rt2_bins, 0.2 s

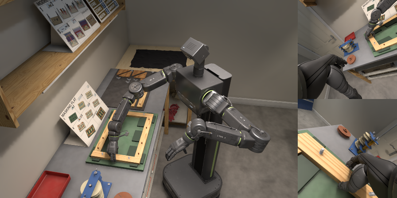R 650 -4 42, -1 1 -100, 63 77 0, 38, tips 13 13 105, 19 63 105, 5 63 105, -8 34 49, -17 32 46. L 421 332 284, 0 0 -100, -96 26 0, 81, tips 13 10 103, 18 -89 104, 3 -90 105, -11 -90 102, -24 -88 86. Base. Camera 896 991 1243, -36 -72 -60, -88 47 -3

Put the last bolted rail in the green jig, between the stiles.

0 128 128 124 128 128 128 182 128 128 128 128 128 128 128 128 128 128 128 128 128 128 128 128 128 128 128 128 128 0 128 128 128 128 128 128 128 128 128 128 128 128 128 128 128 128 128 128
